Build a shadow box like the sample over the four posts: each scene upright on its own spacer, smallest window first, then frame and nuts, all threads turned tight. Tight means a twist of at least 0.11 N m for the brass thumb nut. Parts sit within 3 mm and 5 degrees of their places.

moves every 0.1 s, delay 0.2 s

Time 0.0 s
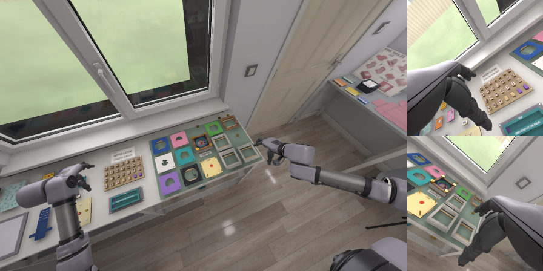C558 R581668327500600500464500593096t515488623i526605624m505606625r484606622l460602603e645587252 L364668296500600500536500407096t515512623i526395624m505394625r484394622l460398603e415640208 E479558

hold
L499500500
L496500498501499501500
L491501495502497503500
L486502492503495505500
L480501489504493507500
L475500485506492510500
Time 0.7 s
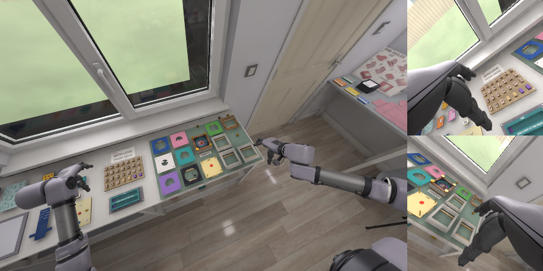C558 R581668327500600500464500593096t515488623i526605624m505606625r484606622l460602603e645587252 L362668295498600501538502407096t515512623i526395624m505394625r484394622l460398603e414641206 E479558

L472498483507493512500
L470495480509493514500
L471490480511494515500
L475486480512497517500
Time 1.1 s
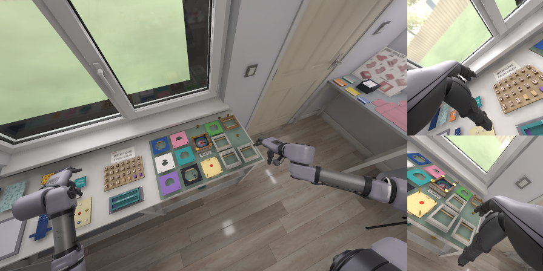C558 R581668327500600500464500593096t515488623i526605624m505606625r484606622l460602603e645587252 L352668290485598508546515412096t515512623i526395624m505394625r484394622l460398603e412641198 E479558

L480481481512501518500
L488477484513506518500
L496466495515510519500
L505454509517514520500
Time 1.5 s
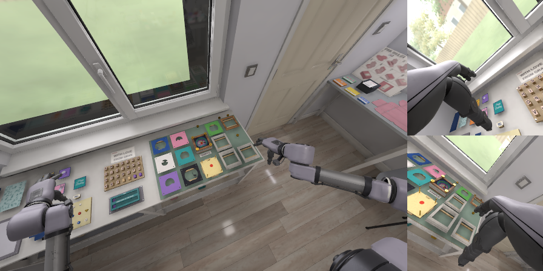C558 R581668327500600500464500593096t515488623i526605624m505606625r484606622l460602603e645587252 L340661282462590523544539419096t515512623i526395624m505394625r484394622l460398603e409640182 E479558

L515448518517518521500
L528453519515523520500
L542462517511528518500
L553475513506532516500
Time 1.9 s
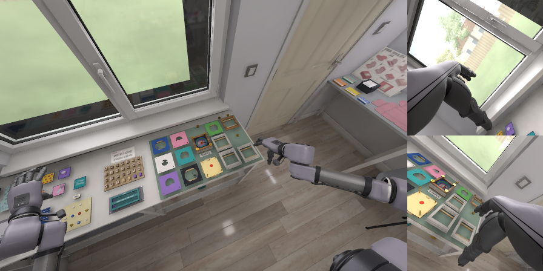C558 R581668327500600500464500593096t515488623i526605624m505606625r484606622l460602603e645587252 L341643285446567551513566426096t515512623i526395624m505394625r484394622l460398603e405636171 E479558

L560489508500534513500
L563506500493535511500
L562519491488534508500
L558530481483533506500
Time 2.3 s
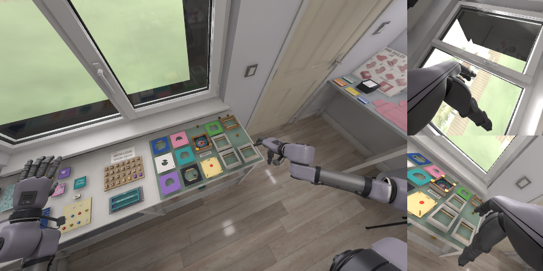C558 R581668327500600500464500593096t515488623i526605624m505606625r484606622l460602603e645587252 L363631291461550577466570437096t515512623i526395624m505394625r484394622l460398603e402631166 E479558

L552539472478532506500
L543544464474529505500
L533545457472524504500
L523542453472520504500
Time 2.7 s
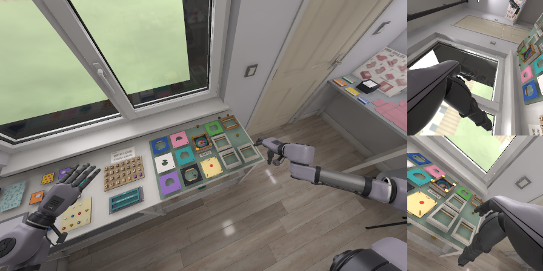C558 R581668327500600500464500593096t515488623i526605624m505606625r484606622l460602603e645587252 L389643284492565575431551448096t515512623i526395624m505394625r484394622l460398603e398626162 E479558

L516539451471517504500
L508534452471514504500
L503527455474511504500
L499521460477508504500
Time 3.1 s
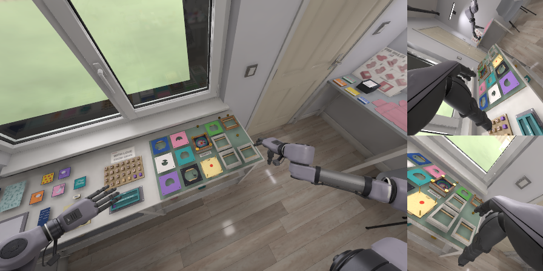C558 R581668327500600500464500593096t515488623i526605624m505606625r484606622l460602603e645587252 L400662264505590544414526456096t515512623i526395624m505394625r484394622l460398603e395621159 E479558

L497516466481506504500
L497511473485504503500
L497507481489502502500
L498503489493501502500
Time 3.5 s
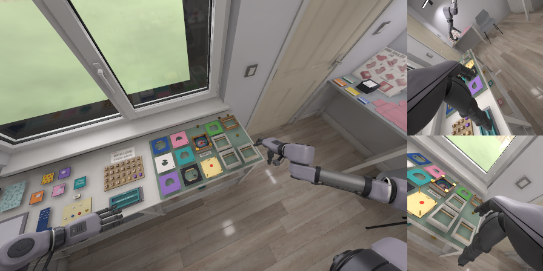C558 R581668327500600500464500593096t515488623i526605624m505606625r484606622l460602603e645587252 L400672245502599511407506463096t515512623i526395624m505394625r484394622l460398603e394619158 E479558

L499501496
hold
hold
hold
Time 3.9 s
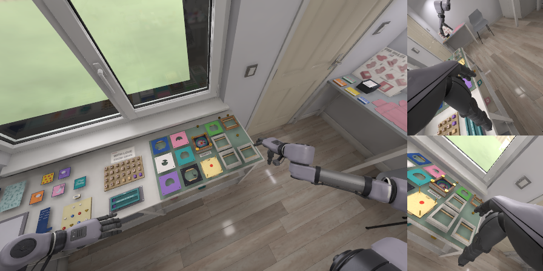C558 R581668327500600500464500593096t515488623i526605624m505606625r484606622l460602603e645587252 L399674239500600500407500464096t515512623i526395624m505394625r484394622l460398603e393618158 E479558

hold
R498497503502499501500
R494493508505497503500e500503499
R490488513508495505500e500503499
R487482518512493507500e500505498
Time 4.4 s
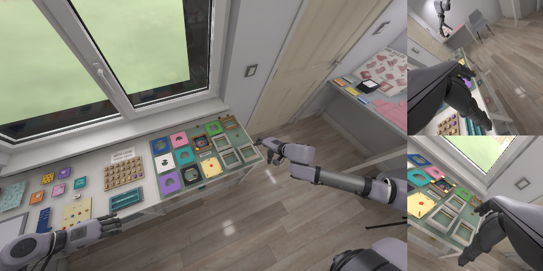C558 R581667328499600502463498593096t515488623i526605624m505606625r484606622l460602603e645587251 L399674239500600500407500464096t515512623i526395624m505394625r484394622l460398603e393618158 E479558

R483476519515491508500e499508496
R479472518517488509500e499511495
R476469516518485510500e499513494
R475468511518481509500e498515494
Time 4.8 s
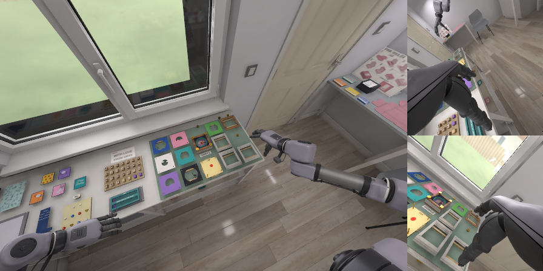C558 R574658336488597519454477586096t515488623i526605624m505606625r484606622l460602603e645589251 L399674239500600500407500464096t515512623i526395624m505394625r484394622l460398603e393618158 E479558

R474469503518478507500e497517495
R473473495518475505500e496518494
R475482486516473503500
R479492478513471499500
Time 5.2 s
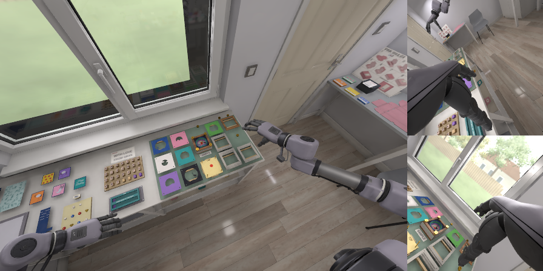C558 R559649340469587538437451560096t515488623i526605624m505606625r484606622l460602603e641599249 L396678239500600500407500464096t515512623i526395624m505394625r484394622l460398603e390622158 E479558

R483501473511470496500
R490513470508471491500
R496524468504472488500
R504531468500474485500
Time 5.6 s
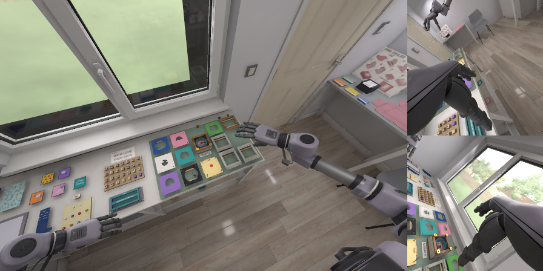C558 R553642331456581538418446519096t515488623i526605624m505606625r484606622l460602603e642602247 L399674239500600500407500464096t515512623i526395624m505394625r484394622l460398603e393618158 E479558

R511536470497476482500
R518537473495479481500
R522535477493483481500
R525533480492486481500
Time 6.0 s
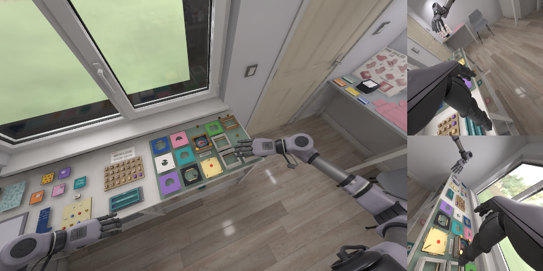C558 R556655317464590523407466486096t515488623i526605624m505606625r484606622l460602603e638610247 L399674239500600500407500464096t515512623i526395624m505394625r484394622l460398603e393618158 E479558

R524528484492488482500
R523524486492491483500
R520518490493494486500
R516513492495495489500
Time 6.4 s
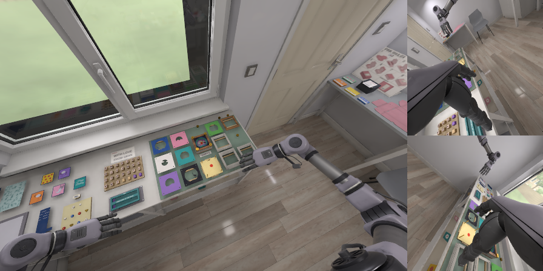C558 R566669309486599508405489470096t515488623i526605624m505606625r484606622l460602603e635615248 L399674239500600500407500464096t515512623i526395624m505394625r484394622l460398603e393618158 E479558

R510507495496497493500
R505503498
R502501499
hold
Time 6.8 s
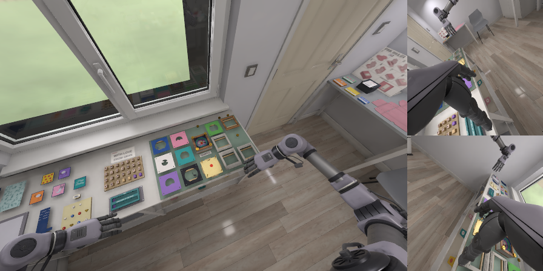C558 R573674305499600500406499465096t515488623i526605624m505606625r484606622l460602603e632618250 L399674239500600500407500464096t515512623i526395624m505394625r484394622l460398603e393618158 E479558

R500500500
hold
B501499500
B507495500
B516489500
B525482500
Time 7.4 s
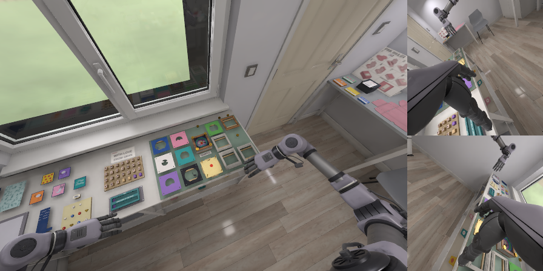C558 R573674305499600500406499465096t515488623i526605624m505606625r484606622l460602603e632618250 L399674239500600500407500464096t515512623i526395624m505394625r484394622l460398603e393618158 E479558

B533476500
B541470500
B547466500
B551463501
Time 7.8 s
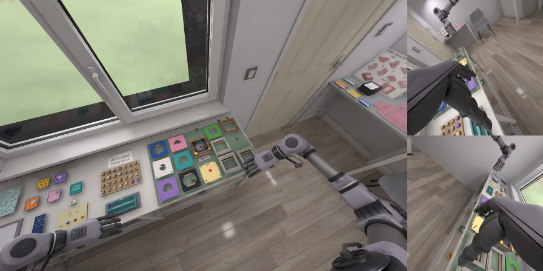C558 R573673305499600500407499464096t515488623i526605624m505606625r484606622l460602603e633617249 L400673237500600500407500464096t515512623i526395624m505394625r484394622l460398603e394617157 E479558

B555461501
B556460500
B556460500
B552463500
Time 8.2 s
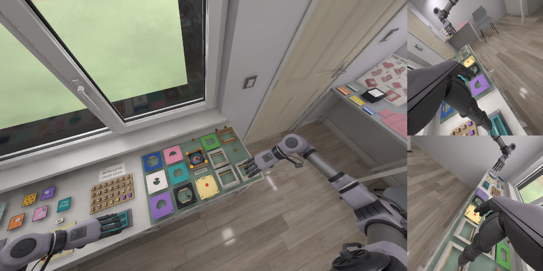C558 R572673308499600500407500464096t515488623i526605624m505606625r484606622l460602603e632617252 L399673241500600500407500464096t515512623i526395624m505394625r484394622l460398603e393617160 E479558

B548466500
B543469500
B537473501
B529479500
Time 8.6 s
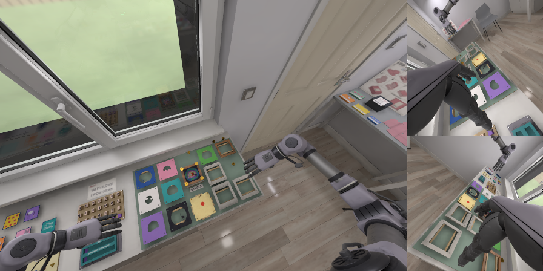C557 R573674309499600500407499463096t515488623i526605624m505606625r484606622l460602603e633618254 L400674240500600500407500463096t515512623i526395624m505394625r484394622l460398603e396618159 E479558

B519486500
B511493500
hold
hold
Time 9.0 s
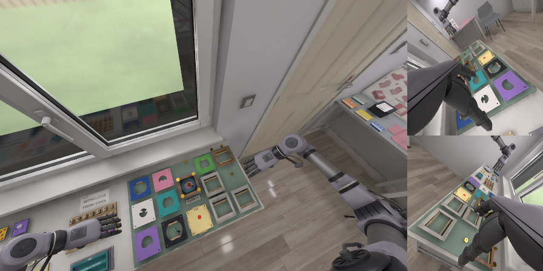C558 R571672304499600500407499464096t515488623i526605624m505606625r484606622l460602603e630616249 L397672237500600500407500464096t515512623i526395624m505394625r484394622l460398603e392616156 E479558

hold
hold
hold
hold
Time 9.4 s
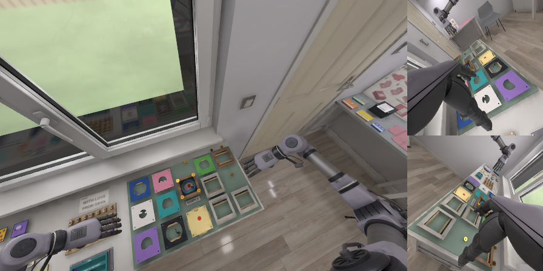C557 R571671310499600500407499464096t515488623i526605624m505606625r484606622l460602603e631615255 L398671242500600500407500463096t515512623i526395624m505394625r484394622l460398603e392615161 E479558

R500504500e500504500 L500504500e500504500
R500511500e500511500 L500511500e500511500
R500518500e500518500 L500518500e500518500
R500524500e499523500 L500524500e501523501
R500526500e498525499 L500526500e502525501
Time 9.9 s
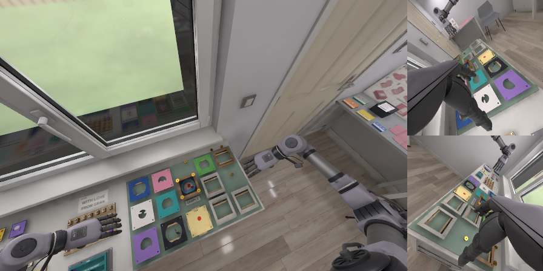C557 R571672310499600500407499464096t515488623i526605624m505606625r484606622l460602603e631615255 L398672242500600500407500463096t515512623i526395624m505394625r484394622l460398603e393615161 E479558

R500526500e498525499 L500526500e502525501
R500522500e499522500 L500522500e501522500
R500520500e500520500 L500520500e500520500
R500519500e500520500 L500520500e500520500
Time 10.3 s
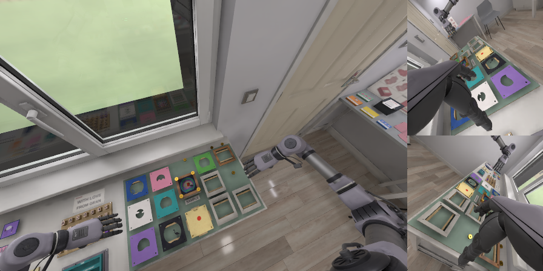C559 R568677302499600500406499465096t515488623i526605624m505606625r484606622l460602603e627620246 L395677236500600500407500464096t515512623i526395624m505394625r484394622l460398603e389619156 E479558

R500519500e501520500 L500519500e499520500
R500520500e501520500 L500520500e499520500
R500522500e500522500 L500521500e500521500
R500519500e500520500 L500519500e499519500
